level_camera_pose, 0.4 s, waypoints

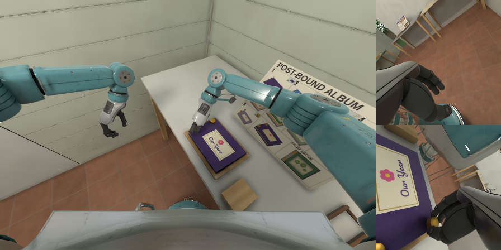R 36 467 323, -21 97 12, -47 0 -88, 18, tips 15 31 124, 24 63 125, 6 64 125. L -287 434 294, 0 100 0, 52 0 86, 33, tips 15 -23 124, 24 -70 125, 7 -71 126. Base. Head 0 54. Camera 1361, 0 81 58, 100 0 0
R509617331479597512453500412018t500500500i500500500m500500500 L428608323500600500552500586033t500500500i500500500m500500500 B500500500 E500500

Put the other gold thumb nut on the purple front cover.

R509618331479597512453500412003t501513496i499493498m500493498 L428608323500600500551500586034
